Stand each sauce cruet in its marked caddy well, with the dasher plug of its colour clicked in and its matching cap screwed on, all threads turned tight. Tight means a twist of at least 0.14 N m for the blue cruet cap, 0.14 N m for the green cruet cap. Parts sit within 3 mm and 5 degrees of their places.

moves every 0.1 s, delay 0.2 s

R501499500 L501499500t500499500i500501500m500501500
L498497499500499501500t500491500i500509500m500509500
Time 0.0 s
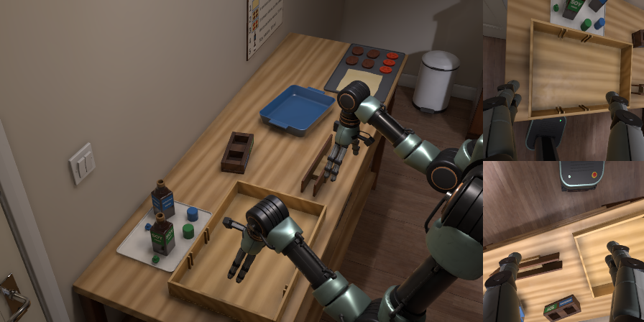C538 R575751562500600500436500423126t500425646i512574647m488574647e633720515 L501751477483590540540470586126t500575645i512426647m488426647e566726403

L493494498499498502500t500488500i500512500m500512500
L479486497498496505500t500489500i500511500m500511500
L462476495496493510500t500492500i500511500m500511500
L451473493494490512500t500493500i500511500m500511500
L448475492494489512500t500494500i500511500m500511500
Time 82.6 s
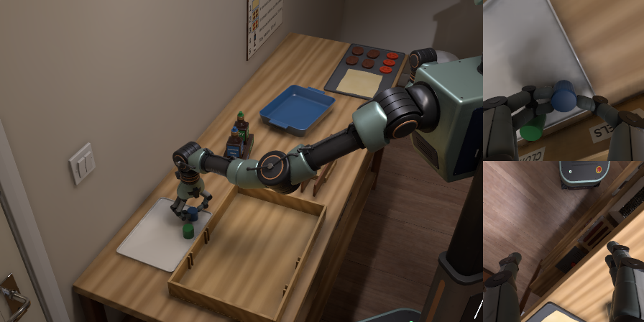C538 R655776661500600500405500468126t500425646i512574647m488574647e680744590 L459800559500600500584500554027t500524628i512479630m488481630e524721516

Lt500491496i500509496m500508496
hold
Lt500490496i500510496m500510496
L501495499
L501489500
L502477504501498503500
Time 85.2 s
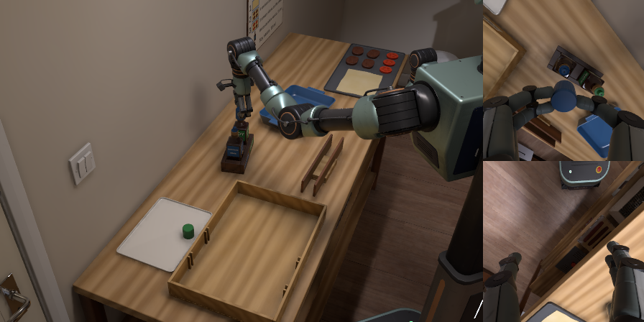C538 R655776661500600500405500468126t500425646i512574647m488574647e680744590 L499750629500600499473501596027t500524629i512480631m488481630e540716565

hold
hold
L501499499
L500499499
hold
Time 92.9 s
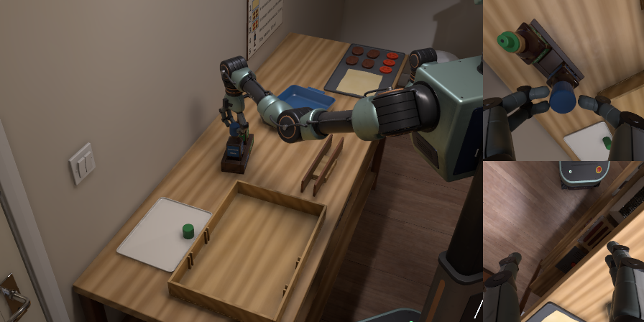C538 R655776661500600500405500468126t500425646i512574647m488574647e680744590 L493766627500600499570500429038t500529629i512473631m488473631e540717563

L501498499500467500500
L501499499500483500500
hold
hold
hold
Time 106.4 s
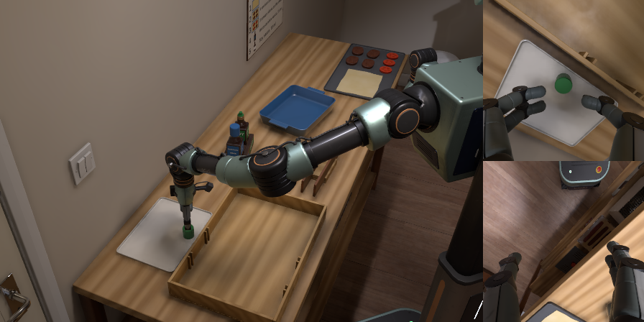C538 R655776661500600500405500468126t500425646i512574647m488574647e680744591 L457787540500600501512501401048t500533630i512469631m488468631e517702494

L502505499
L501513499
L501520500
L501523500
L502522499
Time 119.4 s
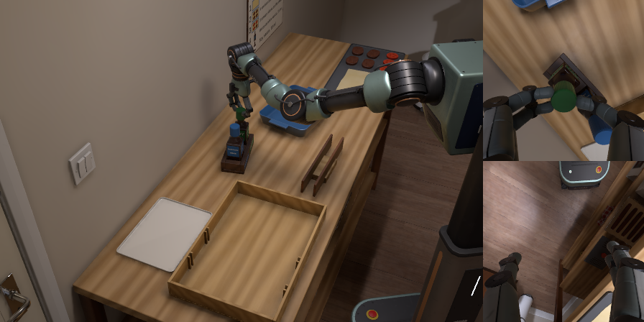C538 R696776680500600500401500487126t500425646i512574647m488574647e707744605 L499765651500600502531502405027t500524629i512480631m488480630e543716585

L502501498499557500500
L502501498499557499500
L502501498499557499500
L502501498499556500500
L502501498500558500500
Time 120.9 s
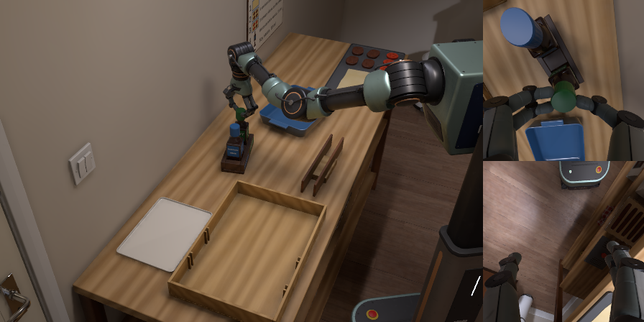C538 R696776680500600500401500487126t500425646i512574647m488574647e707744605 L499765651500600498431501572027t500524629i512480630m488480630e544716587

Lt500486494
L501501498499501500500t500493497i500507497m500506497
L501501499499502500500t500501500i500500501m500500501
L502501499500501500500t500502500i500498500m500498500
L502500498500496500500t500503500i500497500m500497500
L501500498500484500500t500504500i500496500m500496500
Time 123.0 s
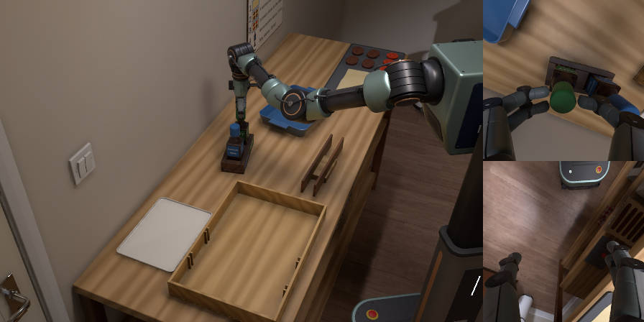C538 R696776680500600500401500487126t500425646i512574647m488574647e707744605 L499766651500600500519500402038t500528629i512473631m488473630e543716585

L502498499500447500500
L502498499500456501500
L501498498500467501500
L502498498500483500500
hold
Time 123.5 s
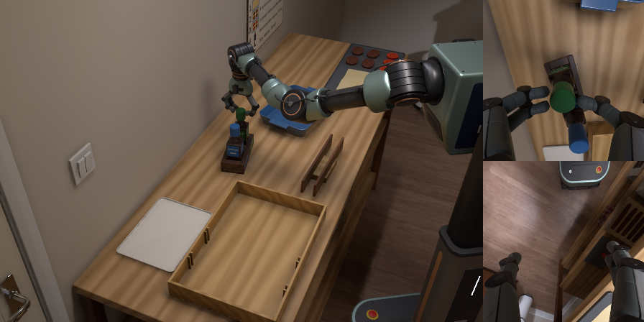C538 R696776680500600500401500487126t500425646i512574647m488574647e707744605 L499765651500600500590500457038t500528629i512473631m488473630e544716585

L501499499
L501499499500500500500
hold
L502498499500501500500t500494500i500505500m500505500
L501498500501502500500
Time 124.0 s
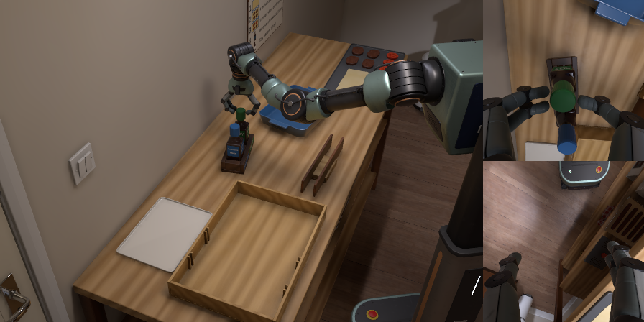C538 R696776680500600500401500487126t500425646i512574647m488574647e707744605 L499765651500600500594500466038t500528629i512473631m488473630e544716585

L501498500501503500500i500505500m500505500
Lt500502500i500505500m500505500
L501499499t500502500i500501500m500501500
Lt500495497i500505498m500505498
L502499499500505500500t500487494i500508496m500508496
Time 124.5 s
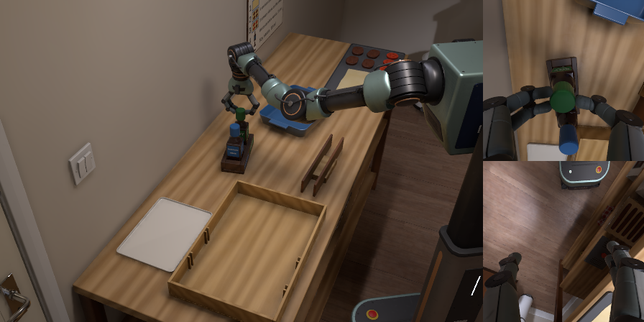C538 R696776680500600500401500487126t500425646i512574647m488574647e707744605 L499765651500600500593500463030t500525630i512479631m488478631e543716585

L502499499500517501500t500485492i500511494m500511494
L501498499500531501500t500487494m500510495
L501498499500544500500t500485493i500513494m500513494
L501498499500553500500t500488495i500511496m500510496
L502499499500557500500t500489496i500510496m500509497
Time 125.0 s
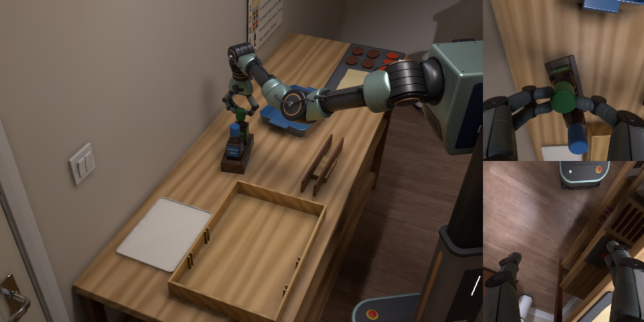C538 R696776680500600500401500487126t500425646i512574647m488574647e707744605 L499766651499600500576501435027t500523628i512479630m488479630e544716585

L502499499500558500500t500488495i500511495m500511496
L501499499499558500500t500486493i500513494m500512494
L501499499499556500500t500485493m500513494
L502499499500557500500
L502499499500557500500
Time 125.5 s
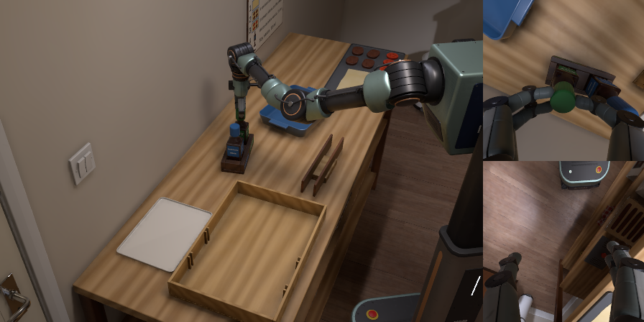C538 R696776680500600500401500487126t500425646i512574647m488574647e707744605 L499766651500600500482500402027t500523629i512479631m488479631e544716586

L501499499500558501500
L502499499500558501500
L502499499500558500500
L501500499500557500500
L501500499500556500500
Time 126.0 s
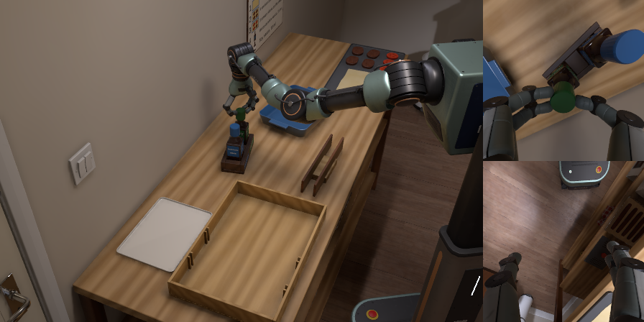C538 R696776680500600500401500487126t500425646i512574647m488574647e707744605 L499766651500600500406500467027t500523629i512479631m488479631e543716585

L502500499500557501500
L502500500500552501500
L502500500500543500500
L502500500500529500500
hold
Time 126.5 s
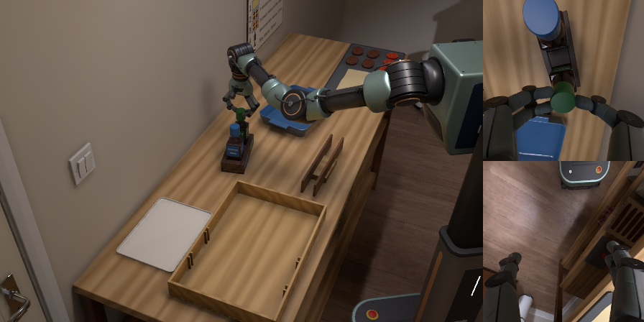C538 R696776680500600500401500487126t500425646i512574647m488574647e707744605 L499766651500600500421500561027t500523629i512479631m488479631e544716586

L501500499500503501500
hold
hold
L502499499501501500500t500489495i500510495m500510495
L502499499501502500500t500496499i500504499m500504499
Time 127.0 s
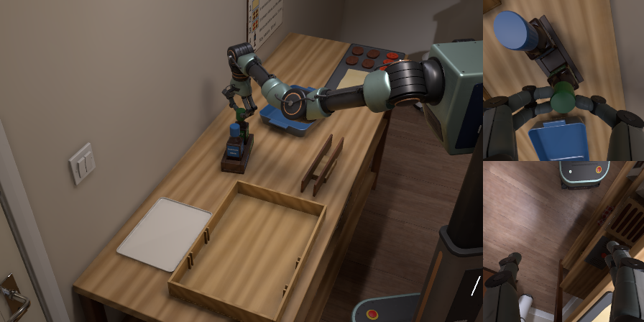C538 R696776680500600500401500487126t500425646i512574647m488574647e707744605 L499766651500600500434500575027t500523629i512479631m488479631e544716586

L501500500500500500500t500501500i500499500m500499500
L501500500500495500500t500502500i500498500m500498500
L502499499500484501500t500503500i500496500m500496500
L502499498500472501500t500504500i500495500m500496500
L501498498500459500500t500504501i500495500m500496500
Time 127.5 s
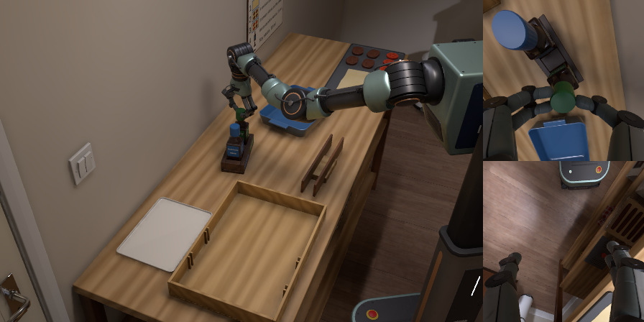C538 R696776680500600500401500487126t500425646i512574647m488574647e707744605 L499766652500600500431500572030t500525629i512478631m488478631e544716586

L501498498501451500500t500503500i500497500
L501498499501446500500t500501500
L501498499500446500500t500499500
L502498499500446500500t500499500
L502498499500446500500
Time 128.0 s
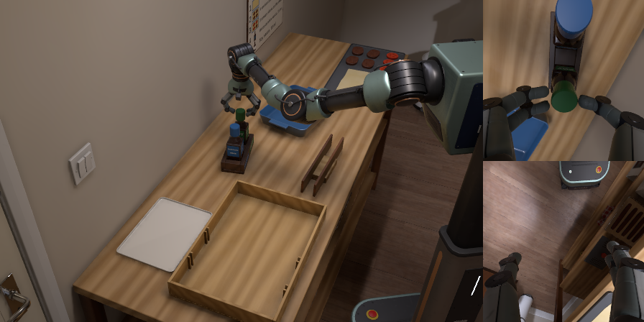C538 R696776680500600500401500487126t500425646i512574647m488574647e707744605 L499766651500600500400500497039t500529629i512473631m488473631e544716586

L502498498500445500500
L502498498500446500500
L501499498501445500500
L501498499501445500500
L502498499500445500500
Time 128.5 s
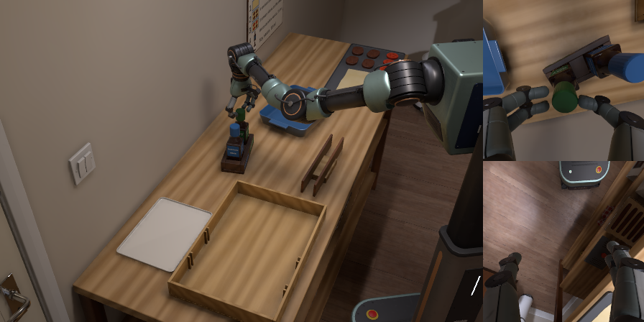C538 R696776680500600500401500487126t500425646i512574647m488574647e707744605 L499766651500600500457500410038t500528629i512473631m488473631e543716585

L502498499500446500500
L502499499500446500500
L501498498500446500500
L502498499500445500500
L502498499501444501500
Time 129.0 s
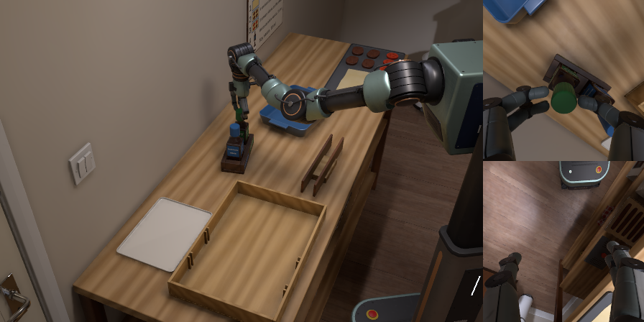C538 R696776680500600500401500487126t500425646i512574647m488574647e707744605 L499766651500600500545500411038t500528629i512473631m488473631e544716585

L502499499501445500500
L501499498500447500500
L501498499500454500500
L502498499500465500500
L502498499500480500500
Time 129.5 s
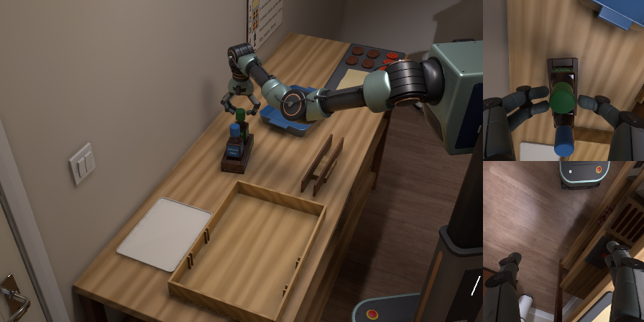C538 R696776680500600500401500487126t500425646i512574647m488574647e707744605 L499766651500600500599500489038t500528629i512473631m488473631e544716585

hold
hold
hold
L500499498501502501500t500495500i500505500m500505500
L500499498501503501500
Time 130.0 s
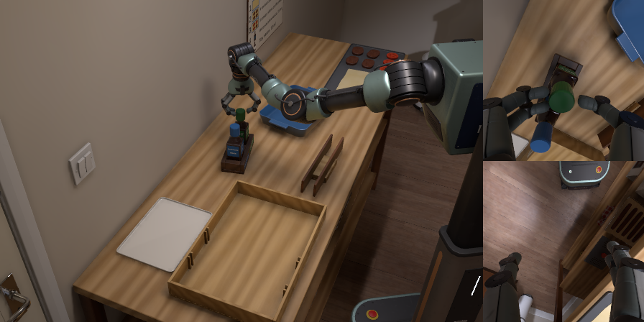C538 R696776680500600500401500487126t500425646i512574647m488574647e707744605 L499766651500600500599500513038t500528629i512473631m488473631e544716585

L500498498500502500500i500505500m500505500
Lt500498500i500505500m500505500
Lt500503500i500505500m500502500
L502498499500502500500t500502499i500501499
L502498499500513500500t500494497i500505497m500506497
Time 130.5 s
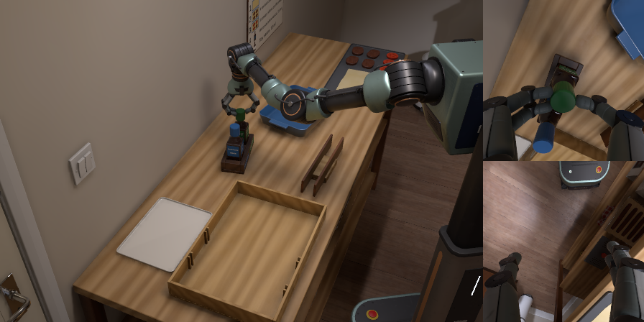C538 R696776680500600500401500487126t500425646i512574647m488574647e707744605 L498766651500600500599500511029t500525630i512479631m488479631e543716585

L502499499500527500500t500486494i500509495m500511495
L501499499500542501500i500511495m500511495
L502499499500552501500t500486494i500512495m500513495
L502499498500557500500t500486493i500513494m500514494
L502499498500558499500t500484492i500514494m500515493
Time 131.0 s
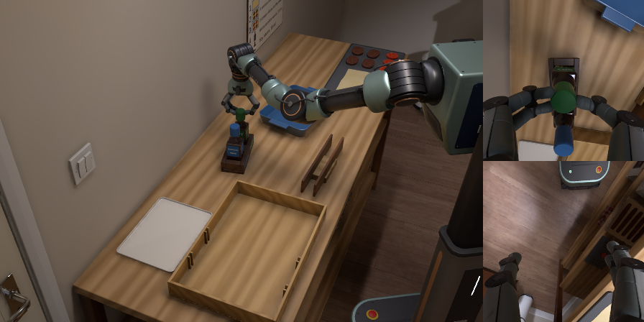C538 R696776680500600500401500487126t500425646i512574647m488574647e707744605 L498766651499600500589501454027t500524629i512480630m488480631e543716585

L501499498499559500500t500482490i500516492m500517491
L501499498499559500500
L501500498499561500500
L501500498499559500500
L501500498499559500500
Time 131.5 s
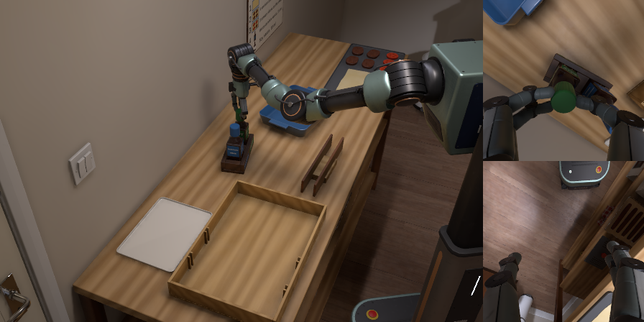C538 R696776680500600500401500487126t500425646i512574647m488574647e707744605 L499766651500600501501501400026t500523629i512480630m488480631e543716585

L501500499499560500500
L501500499499560501500
L501500499499559501500
L501501499499555501500
L501501499499549501500
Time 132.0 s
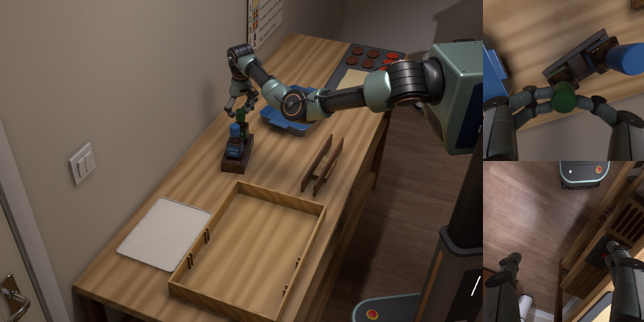C538 R696776680500600500401500487126t500425646i512574647m488574647e707744605 L499766651500600501412500453026t500523629i512480630m488480631e543716585

L501501499500541501500
L501501499500536501500
L501501499499529501500
L501501499499523501500
L501501498500513501500
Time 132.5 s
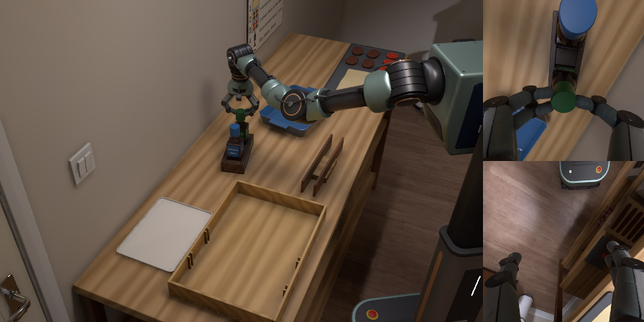C538 R696776680500600500401500487126t500425646i512574647m488574647e707744605 L499766651501600501403500523026t500524629i512479630m488481630e544716586

Lm500514492
hold
L500501497500501501500
Lt500486492i500513495m500510495
L500500497t500495498i500505499m500504499
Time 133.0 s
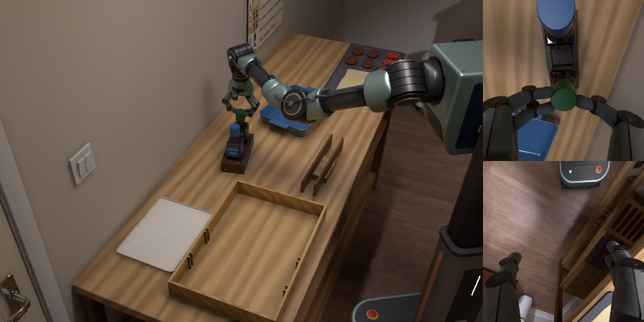C538 R696776680500600500401500487126t500425646i512574647m488574647e707744605 L499766652500600501406500534026t500524630i512479630m488482630e544716585

Lt500501500i500499500m500499500
Lt500502500i500498500m500498500
Lt500503500i500497500m500496500
L501493498t500504500i500496500m500495500
L501483499501500501500t500510502i500488503m500484503
L502465499503500504500t500512508i500481514m500473514
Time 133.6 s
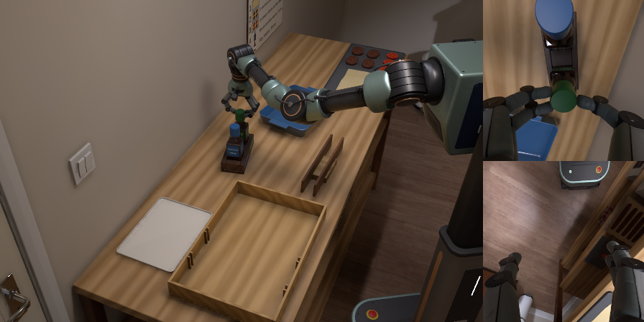C538 R695776680500600500401500487126t500425646i512574647m488574647e707744605 L498766651500600500406500535033t500527630i512476631m488478630e543716585

L502450498507500508500t500517515i500482515m500478515
L502451497512500512500m500489511
L503459496515499516500i500496504m500499504
L503473495517499518500
L503488497517500518500
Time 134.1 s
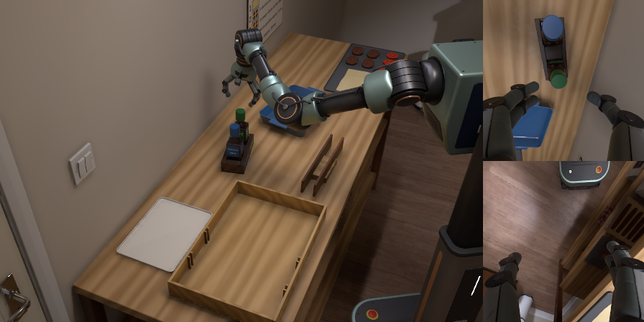C538 R696776680500600500401500487126t500425646i512574647m488574647e707744605 L498745651482597516408477532075t500546645i512455646m488454646e535714570

L504497499514501513500
L504499500509501508500
L503499500504501503500
L501499499
hold
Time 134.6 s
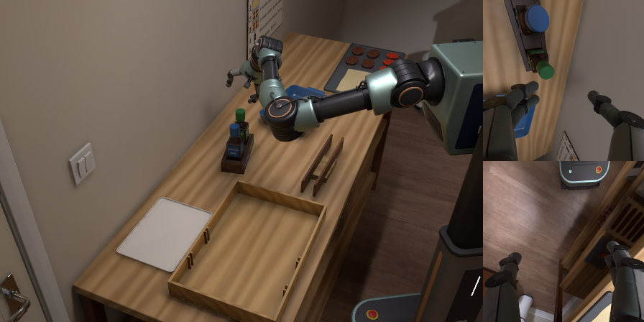C538 R696776680500600500401500487126t500425646i512574647m488574647e707744606 L499742651463586535416453526075t500546645i512454646m488455646e528704552

hold
hold
hold
hold
L501498497
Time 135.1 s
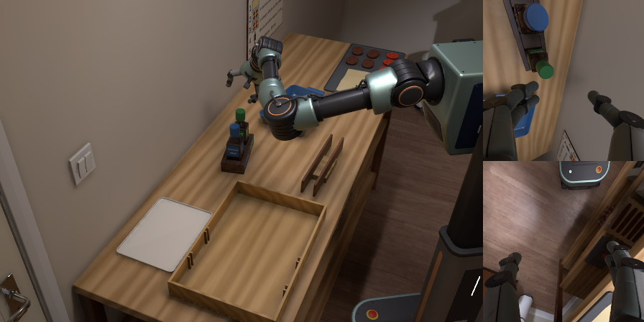C538 R696776680500600500401500487126t500425646i512574647m488574647e707744606 L499742651463586536416453526075t500546645i512454646m488455646e528703551

hold
hold
hold
hold
hold
hold
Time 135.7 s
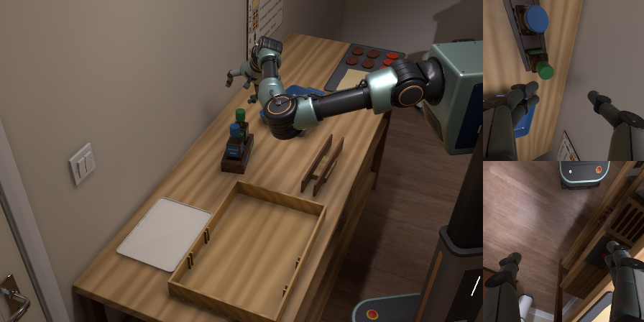C538 R696776680500600500401500487126t500425646i512574647m488574647e707744606 L499742650463586535416453526075t500546645i512454646m488455646e528702551

hold
hold
hold
hold
hold
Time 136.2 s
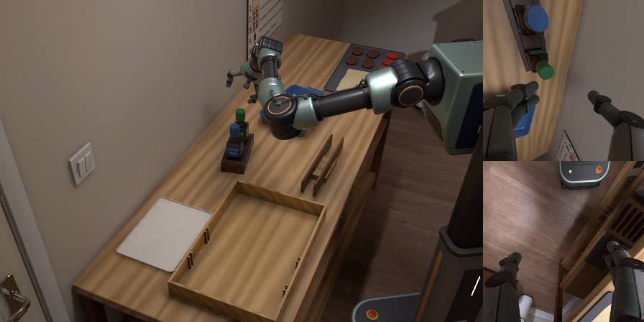C538 R696776680500600500401500487126t500425646i512574647m488574647e707744605 L499742650463586535415453526075t500546645i512454646m488455646e528702551

done
